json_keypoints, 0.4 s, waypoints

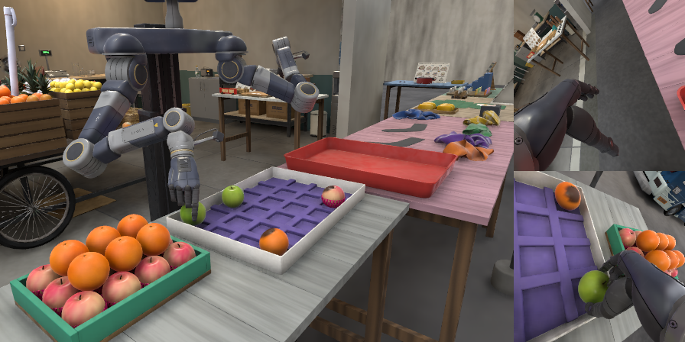R 467 -231 862, -6 4 -100, 88 -47 -7, 40, tips 15 9 125, 15 85 126, 6 43 68, -10 40 61, -21 40 55. L 43 578 1069, 0 0 -100, 50 -87 1, 96, tips 15 12 123, 21 -106 124, 4 -106 125, -13 -107 122, -28 -104 102. Base. Camera 1243 -681 1257, -72 62 -31, 66 75 -1
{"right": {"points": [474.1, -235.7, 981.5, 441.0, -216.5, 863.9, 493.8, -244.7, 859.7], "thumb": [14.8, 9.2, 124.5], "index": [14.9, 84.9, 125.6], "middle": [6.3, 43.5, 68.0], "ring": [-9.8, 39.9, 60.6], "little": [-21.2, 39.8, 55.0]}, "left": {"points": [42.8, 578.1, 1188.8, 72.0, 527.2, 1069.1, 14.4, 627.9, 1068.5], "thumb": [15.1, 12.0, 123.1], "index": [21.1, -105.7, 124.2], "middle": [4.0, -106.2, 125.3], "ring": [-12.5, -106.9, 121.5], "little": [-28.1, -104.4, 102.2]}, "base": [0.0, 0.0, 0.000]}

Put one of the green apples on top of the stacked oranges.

{"right": {"points": [489.1, -275.0, 1066.2, 464.1, -259.5, 947.7, 503.5, -281.1, 945.1], "thumb": [15.5, 28.8, 122.5], "index": [16.2, 66.4, 123.8], "middle": [6.3, 43.5, 63.1], "ring": [-9.8, 40.9, 57.6], "little": [-21.4, 41.0, 51.7]}, "left": {"points": [42.7, 578.3, 1188.6, 71.9, 527.4, 1068.9, 14.3, 628.1, 1068.3]}, "base": [-0.2, -0.1, 0.000]}
